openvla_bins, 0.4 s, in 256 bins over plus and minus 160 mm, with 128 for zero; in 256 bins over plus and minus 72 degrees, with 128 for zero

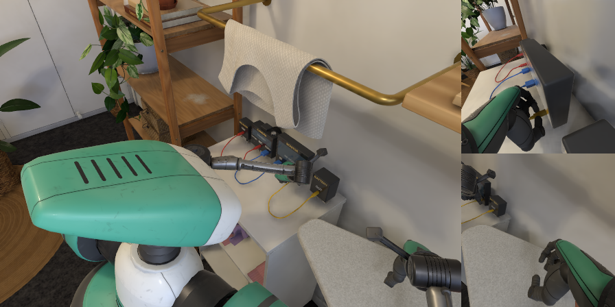R 369 267 702, -9 69 72, 67 -49 56, 15, tips 17 25 106, 17 68 108, 7 43 74, -10 40 66, -21 39 59. L 239 100 1157, 35 54 76, 57 52 -63, 1, tips 17 -36 106, 18 -59 109, 6 -45 63, -10 -43 56, -22 -42 51. Base. Camera 868, -2 -76 -65

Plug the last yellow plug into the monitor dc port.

128 128 128 128 128 128 40 128 128 128 128 128 128 128 128 128 128 128 128 128 128 128 128 127 127 128 128 128 40 128 139 129 127 119 127 128 129 132 128 129 131 128 129 131 128 128 128
